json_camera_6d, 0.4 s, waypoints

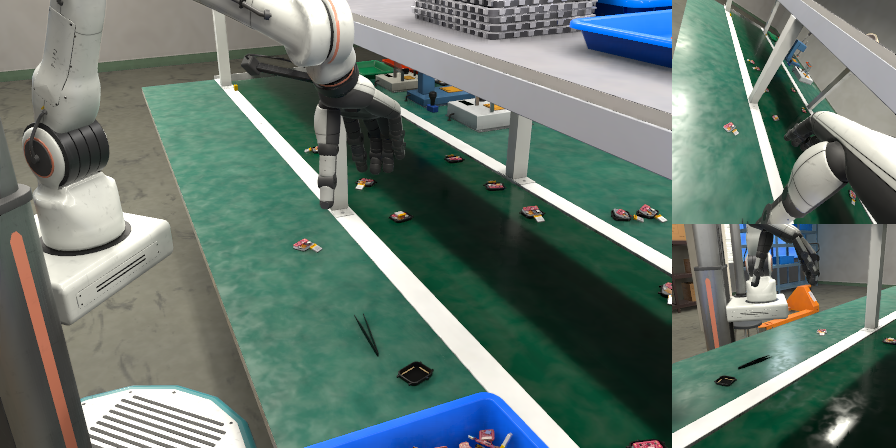R 19 -73 1062, 3 90 43, 41 -40 82, 136, tips 21 -15 175, 30 148 177, 6 149 178, -18 150 173, -40 147 146. Camera 1363, -3 -90 -43
{"arm": {"position": [0.019, -0.073, 1.062], "rotation": [-0.911, -0.149, 0.385, 0.412, -0.400, 0.819], "gripper": 0.136, "thumb": [0.021, -0.015, 0.175], "index": [0.030, 0.148, 0.177], "middle": [0.006, 0.149, 0.178], "ring": [-0.018, 0.150, 0.173], "little": [-0.040, 0.147, 0.146]}}

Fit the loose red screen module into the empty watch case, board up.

{"arm": {"position": [0.019, -0.073, 1.062], "rotation": [-0.911, -0.149, 0.385, 0.412, -0.400, 0.819], "gripper": 0.118, "thumb": [0.021, -0.015, 0.175], "index": [0.024, 0.148, 0.177], "middle": [0.007, 0.086, 0.157], "ring": [-0.017, 0.091, 0.164], "little": [-0.038, 0.116, 0.155]}}
